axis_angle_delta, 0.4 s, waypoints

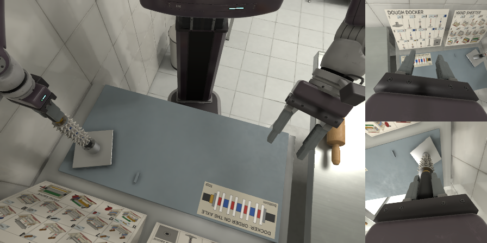R 454 -433 333, 0 0 -100, -29 -96 0, 30. L 560 142 438, 63 -37 -68, -53 -85 -2, 53. Base. Camera 708 -70 849, -42 -1 -91, -3 100 1

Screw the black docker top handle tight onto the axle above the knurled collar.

right position: 0.0 -0.1 0.0; rotation: 0.37 0.92 -0.10 0.1; gripper: 4.5
left position: 0.0 0.0 0.0; rotation: -0.90 0.44 0.00 0.1
base: 0.0 0.0 0.0
